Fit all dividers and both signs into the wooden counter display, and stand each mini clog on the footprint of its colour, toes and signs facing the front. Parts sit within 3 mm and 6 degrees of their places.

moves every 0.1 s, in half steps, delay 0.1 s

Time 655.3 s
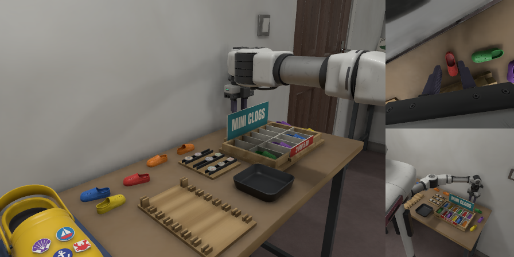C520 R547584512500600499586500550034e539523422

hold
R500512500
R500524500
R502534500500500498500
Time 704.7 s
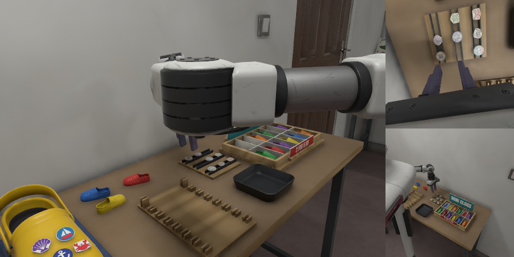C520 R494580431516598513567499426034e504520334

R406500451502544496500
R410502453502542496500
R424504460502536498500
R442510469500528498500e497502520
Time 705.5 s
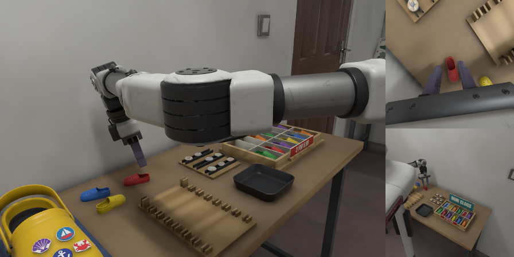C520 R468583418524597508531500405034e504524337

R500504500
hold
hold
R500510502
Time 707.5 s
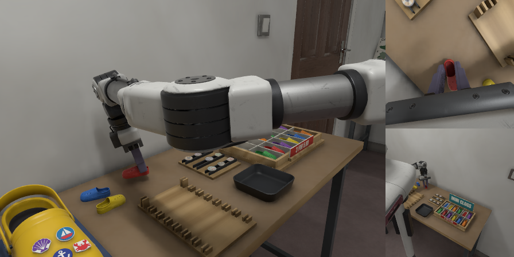C520 R468584418524597507531500405020e504524338

R517444511500492498500e498472496
R543454530500476500500
R568464548500462500500
R585468562500454500500
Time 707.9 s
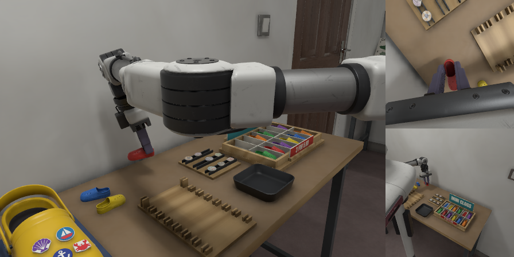C520 R476573424522597511545500411020e504519336

R591472565500450500500e500482502
R591472567500448500500e499472510
R591472565502448498500e499470516
R593474565502448498500e499474526
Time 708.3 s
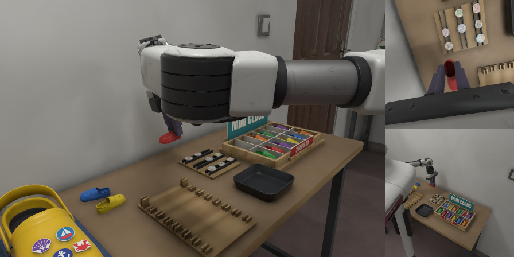C520 R495567438516597518574500433020e504514338

R591472565502448500500e500466532
R591472567500448500500e500464542
R591472565500448498500e503458556
R591474565502448498500e505458560
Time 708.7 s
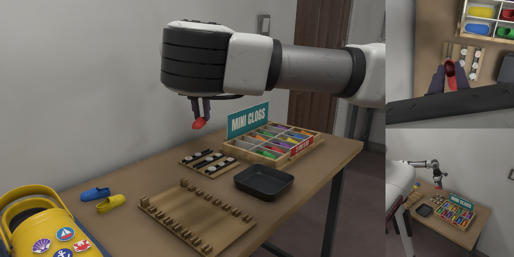C520 R514561451508597523594500466020e504506347

R591478563502448500500e510456571
R591482565500448500500e514456581
R593492565500448498500e519462589
R593496565502448498500e527464596
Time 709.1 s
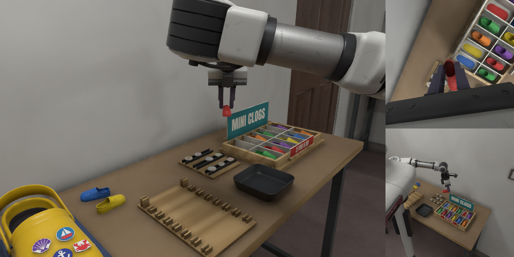C520 R533558465499597524600500503020e507497363

R593498565500446500500e535464600
R593498565500446500500e543470606
R593500563500446500500e549484609
R589510561502448498500e545516604
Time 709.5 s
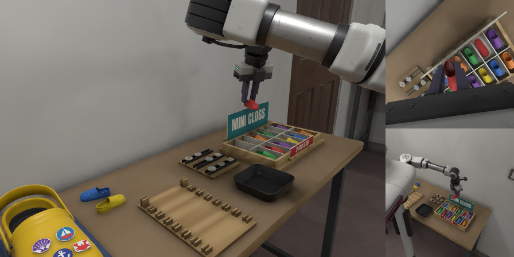C520 R553558478490597522592500540020e515491386

R583526556502452498500e547530601
R568558546500462500500e542536584
R550582535500472500500e535538566
R533586522500482500500e524544547
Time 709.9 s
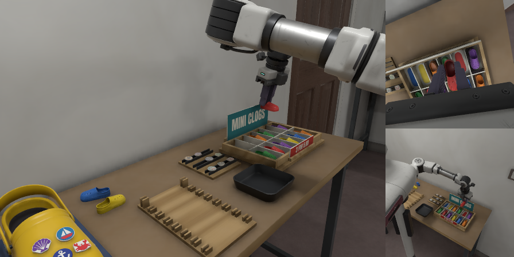C520 R568569488484597518576501565020e524499404

R519574513502488500500e514540531
R510554505e505526514
R504534500e502514506
R500514500
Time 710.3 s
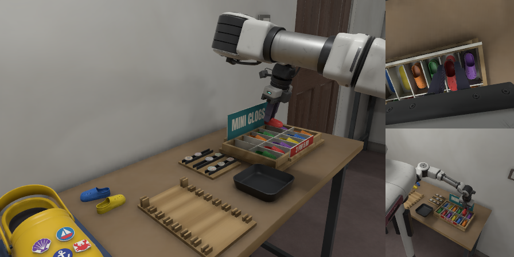C520 R570581489483597518573500569020e526505408

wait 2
R500500500
R500502500
R500512500
R500522500
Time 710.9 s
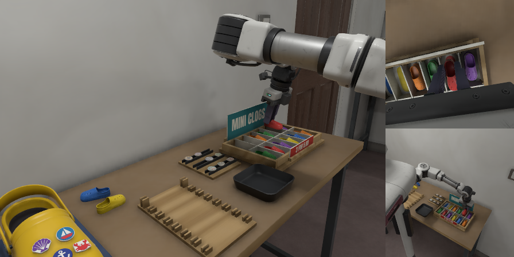C520 R570582489483597518573500569020e526505408

R500528500
R500526500500500498500
R500524500
R500520500500498500514
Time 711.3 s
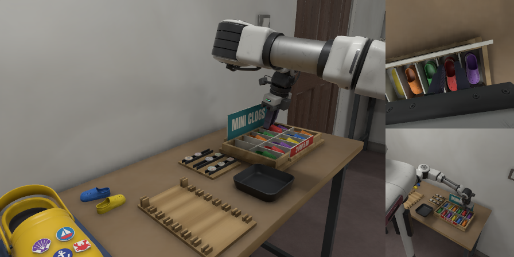C520 R570587489484597518573500569020e526509409

R500512500500498500508
R500504500500500500500
hold
hold
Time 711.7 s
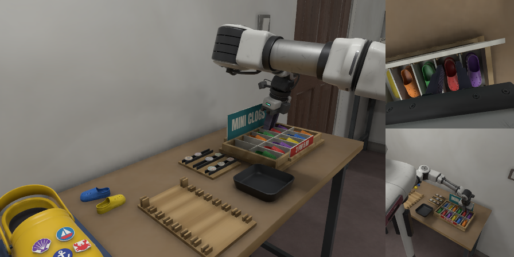C520 R570589489484597517572500569027e526510409

hold
hold
hold
R500502500500500500497
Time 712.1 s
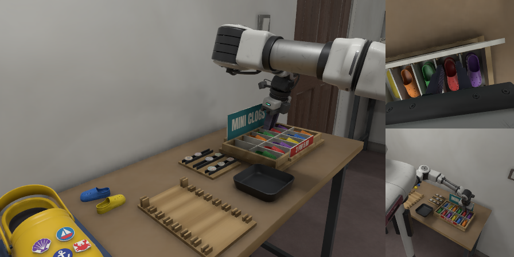C520 R570589489484597517572500569025e526510409

hold
R498494500
R498480500e502480498
R498462498
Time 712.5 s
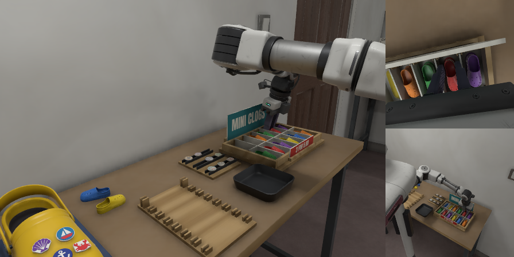C520 R570589489484597517572500569022e526509409

R494444494500498500500
R479434481500492500512
R458432464500484500500
R439434449500476500500e467454440
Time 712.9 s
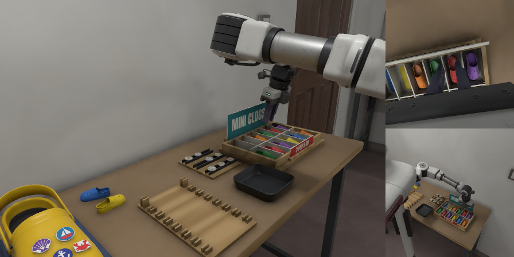C520 R567577487483597517570500572022e523502403

R429436440498472500500e466448428
R423446434498470500500
R417462430498468500500
R412480425500466500500e468478416
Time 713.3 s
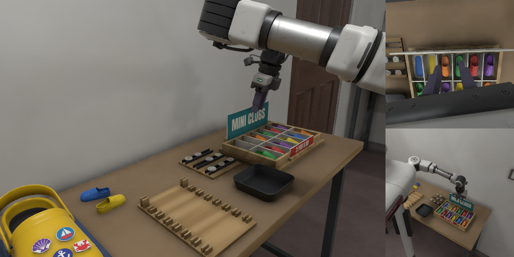C520 R552565474480597513554500584034e515493387

R412492425500466500500e470484414
R410500423500466500500e468508414
R410504423498466500500e468528418
R410510423498466500500
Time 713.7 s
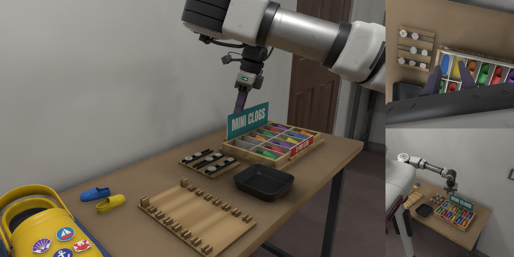C520 R533563458478597508531499595034e509494369

R412514423500466502500
R414516423500466502500e490504421
R414518423498466500500e494504426
R412520425498466500500e498502428
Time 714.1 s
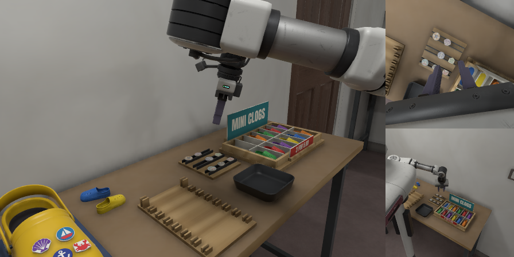C520 R515566442476597502507500600034e506496352

R412520425500464500500e500506430
R414518423500466500500e503506436
R414518423500466500500e505506438
R412518423500466502500
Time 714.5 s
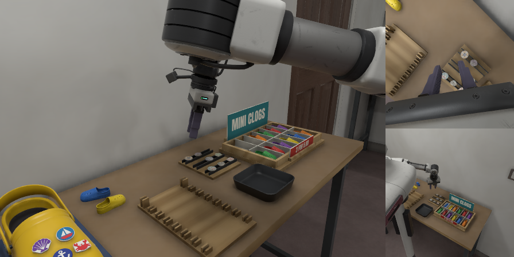C520 R496570426477597496482500598034e506498337

R414518423500466502500
R414518423500466500500e506512454
R414518425500466500500e506512462
R414518425498466500500e506512468
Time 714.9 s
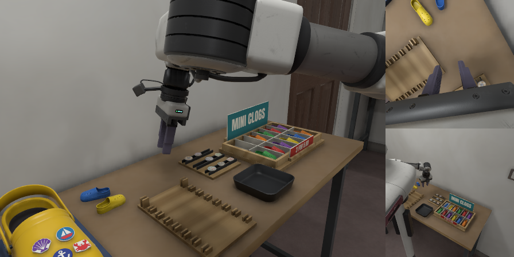C520 R478574410479597490458500591034e508500327

R414520423498466500500e506514470
R416518426500466502500e503514478
R418518428500468502500e503516480
R429518438500472500500e501518488
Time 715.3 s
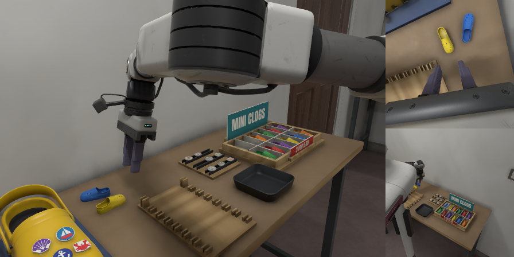C520 R460578395482597484437500577034e509504322

R444520451500478500500e498520494
R464522468500486502500e498514498
R483524485500494502500
R496518496
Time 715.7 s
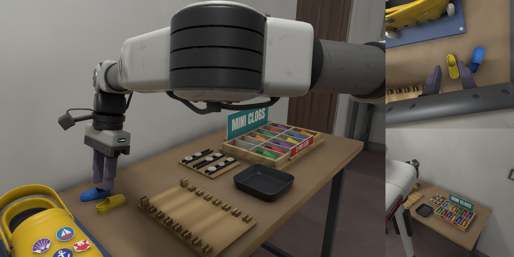C520 R449582386484597482427500568034e508507322

hold
hold
hold
R500510502
